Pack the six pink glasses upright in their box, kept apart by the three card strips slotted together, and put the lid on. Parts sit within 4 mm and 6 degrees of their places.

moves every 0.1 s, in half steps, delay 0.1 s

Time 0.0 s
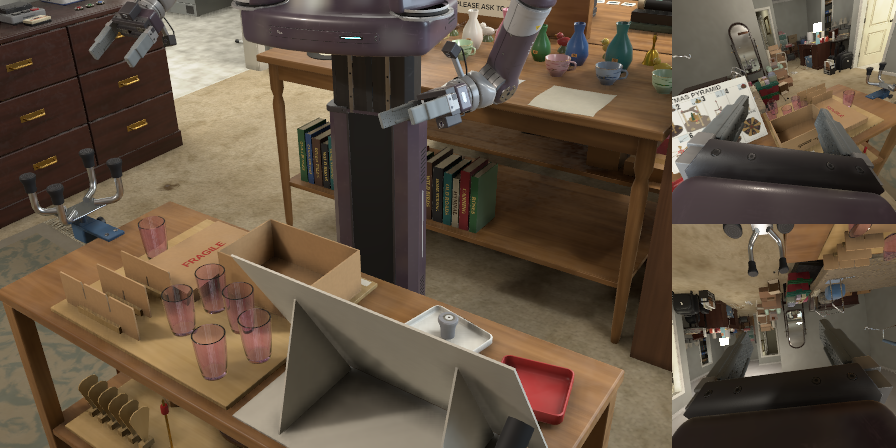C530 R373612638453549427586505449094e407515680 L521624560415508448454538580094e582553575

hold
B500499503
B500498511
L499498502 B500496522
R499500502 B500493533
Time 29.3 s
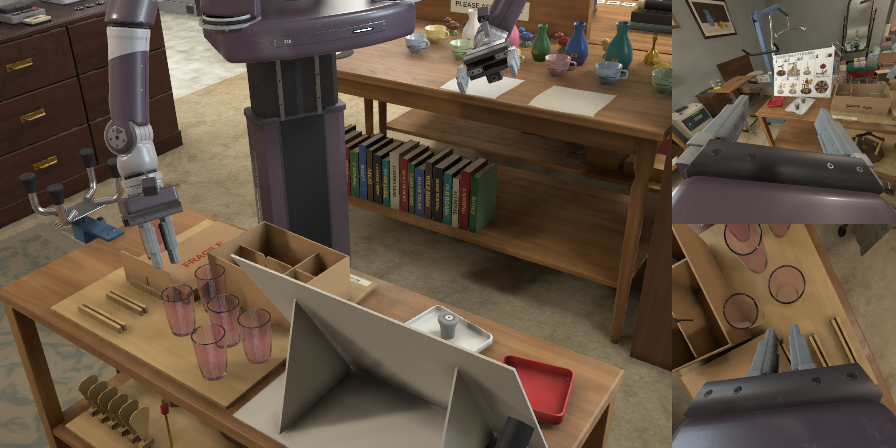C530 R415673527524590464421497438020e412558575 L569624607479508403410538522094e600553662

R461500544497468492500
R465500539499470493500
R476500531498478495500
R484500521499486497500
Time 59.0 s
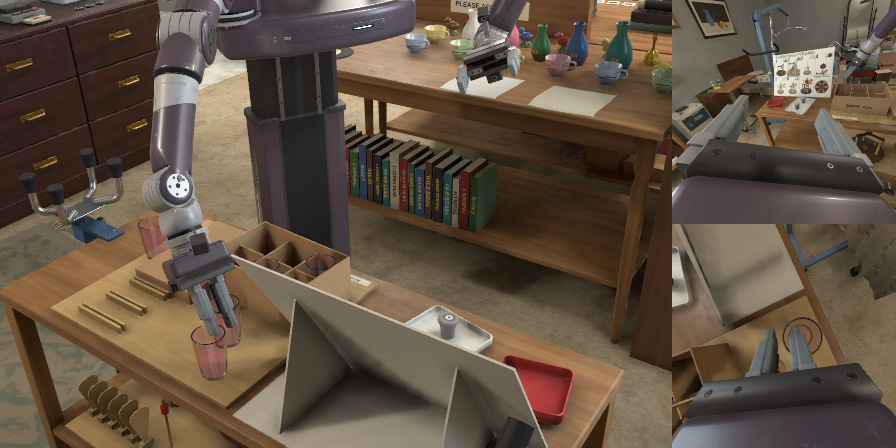C530 R449676482532586460421501439020e434583559 L569624607479508403410538522094e600553662

R499498502
R499498502500500500492
hold
R499498502500500500494
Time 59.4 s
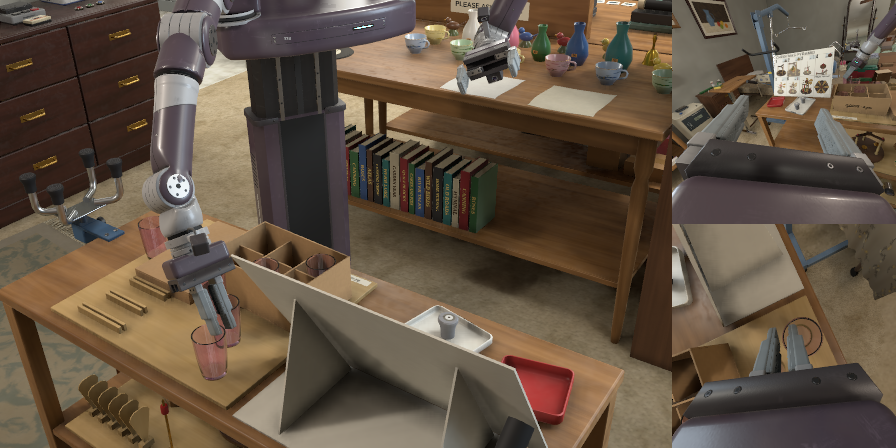C530 R449676482532586460421501439012e434583559 L569624607479508403410538522094e600553662

R499498502500500500495
R499498502500500500497
hold
R499496502
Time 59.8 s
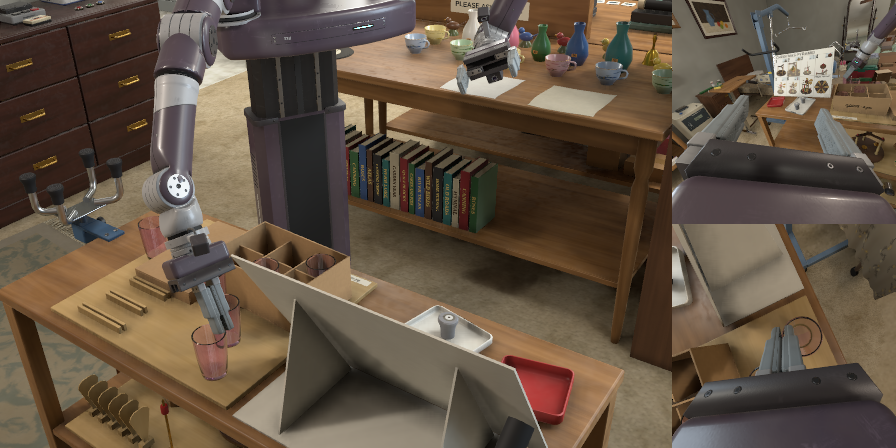C530 R449676482532586460421501439005e434584559 L569624607479508403410538522094e600553662

R499482502500500500497
R499462502
R500436504
R503414508498500499500
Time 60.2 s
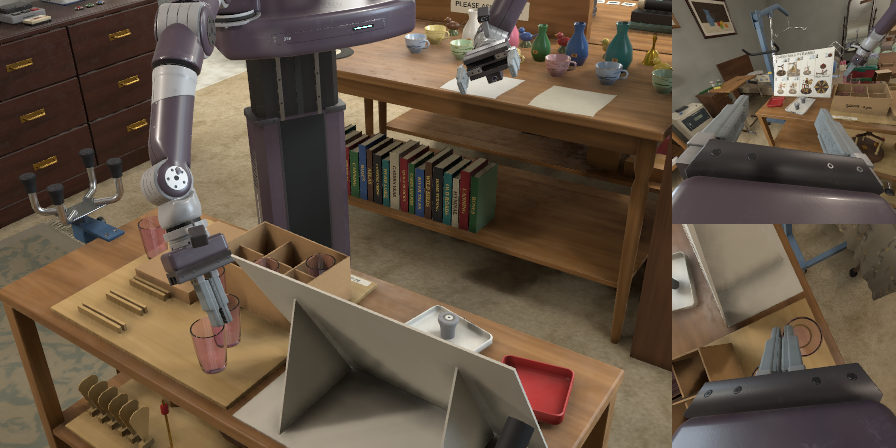C530 R449669481532586459420501439005e434574558 L569624607479508403410538522094e600554662

R506402516499498497500
R513402525501496494500
R526420546500496489500
R539446570498496484500
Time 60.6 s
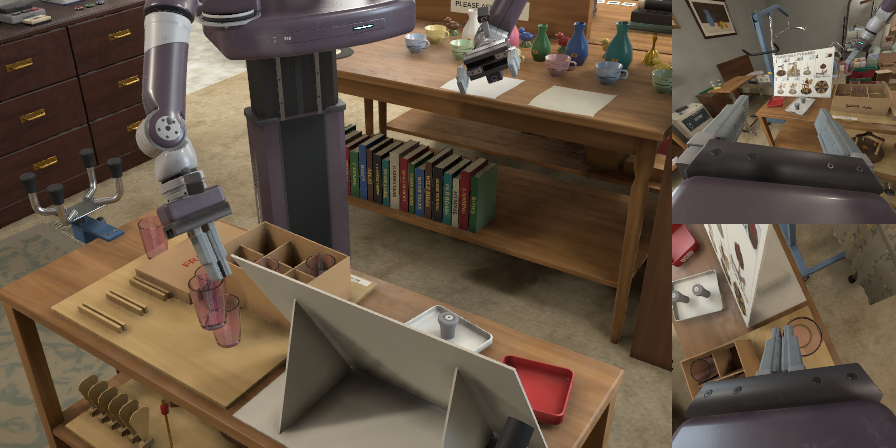C530 R452650487536584459421504438005e434552560 L569624607479508403410538522094e600554662

R535472590498498486500
R524488600498500490500
R510496607499504497500
R498500608500506504500
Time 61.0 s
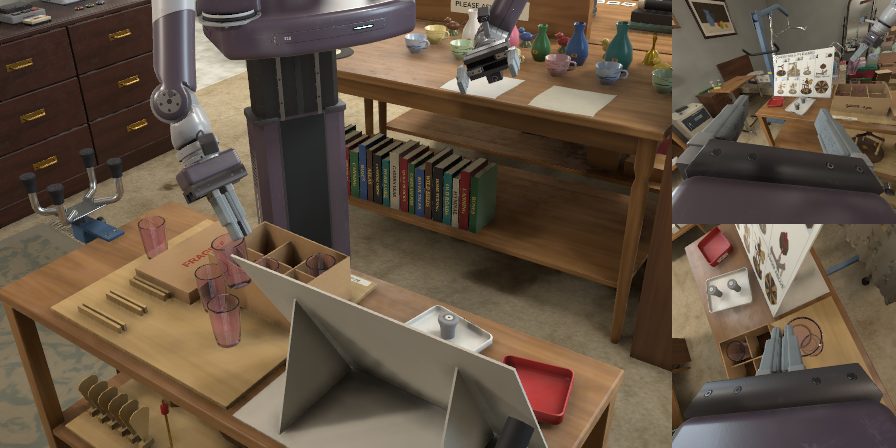C530 R457646507541580456421507439005e435541569 L569624607479508403410538522094e600554662

R492506608501506507500
R486512605504506511500
R485518598504504511500
R485522588504504511500
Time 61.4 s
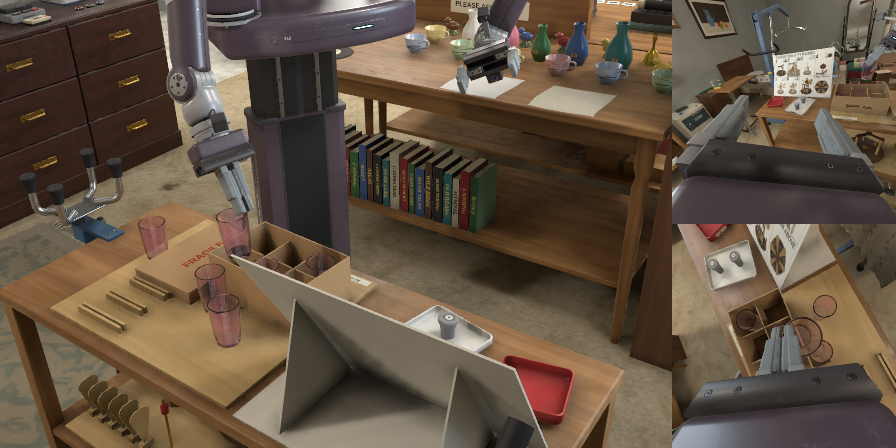C530 R455649529533583456418502443005e437537582 L569624608479508403410538522094e600554662

R487520564505502509500
R490514542504502506500
R495506522
hold
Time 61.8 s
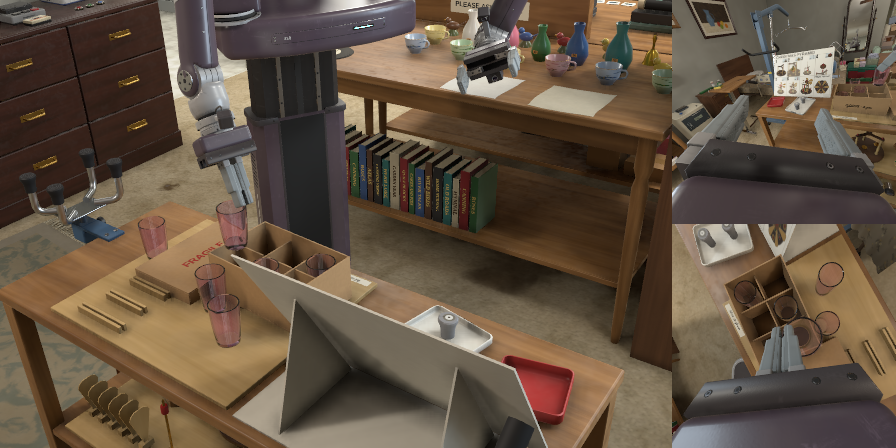C530 R453652539528586457417500444005e437537587 L569624607479508403410538522094e600553662

hold
hold
R498514499
R497532497
R497554497
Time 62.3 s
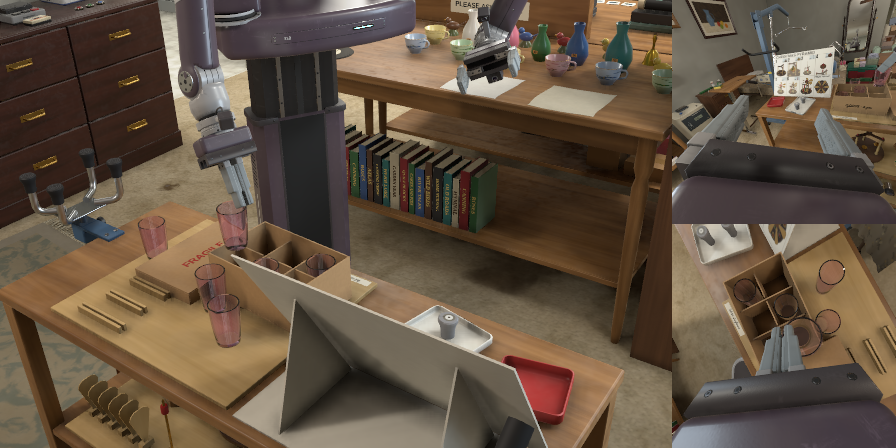C530 R453654539529586457417500444005e437541586 L569624608479508403410538522094e600553662

R498570499
R499574502497500501500
R499568502
R499548502
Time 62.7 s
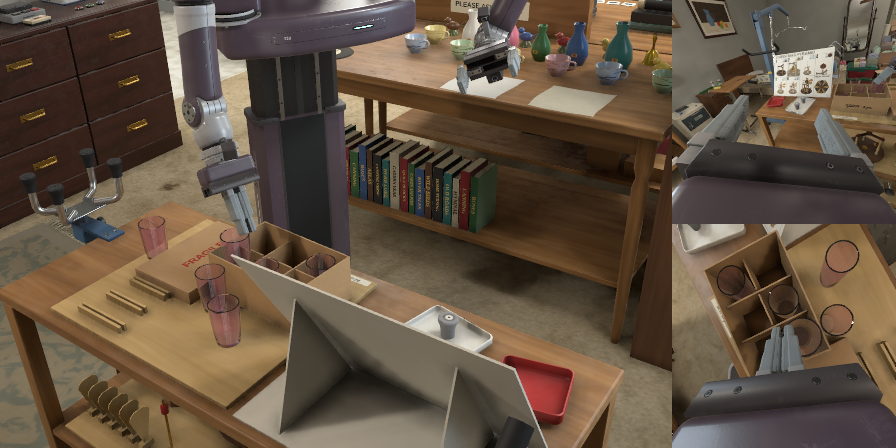C530 R453670538529586457417499444005e437556583 L569624607479508403410538522094e600553662

R498528504
R498512504
R497502501500500500500
hold
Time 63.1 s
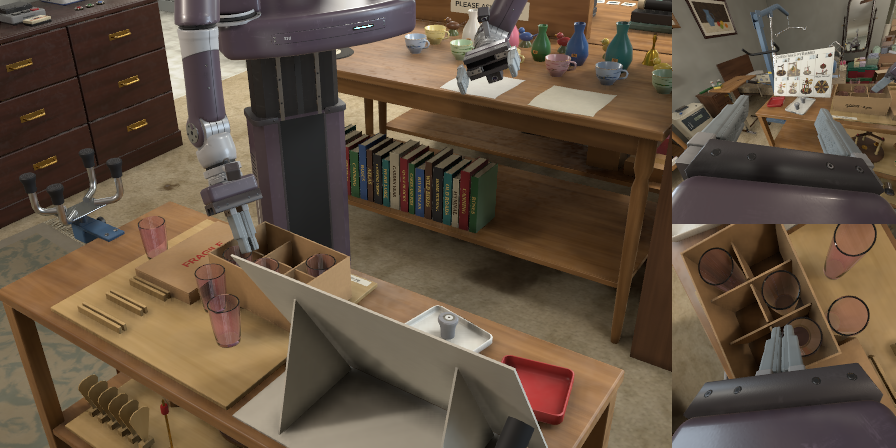C530 R453676538528585456417499444005e437560582 L569624607479508403410538522094e600553662

hold
R499498502500500500510
R499498502500500500508
R499496502
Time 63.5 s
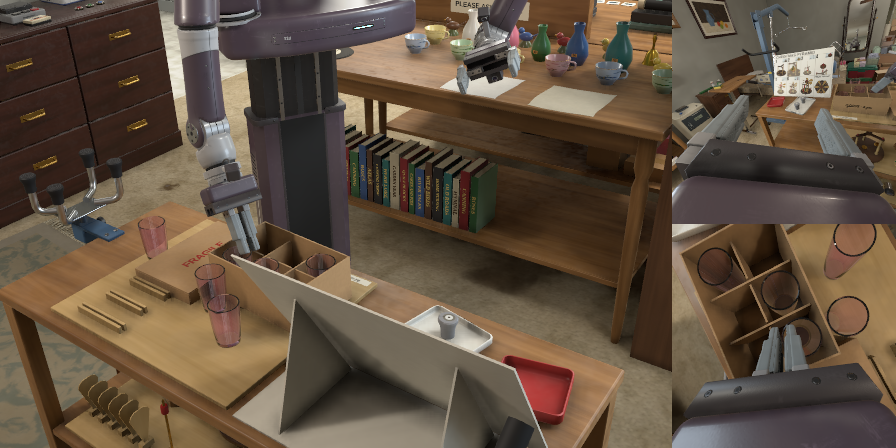C530 R453676538528586457417499444015e437560582 L569624607479508403410538522094e600553662

R499486502
R498474499
R495466481500494500500
R494464458500488500500
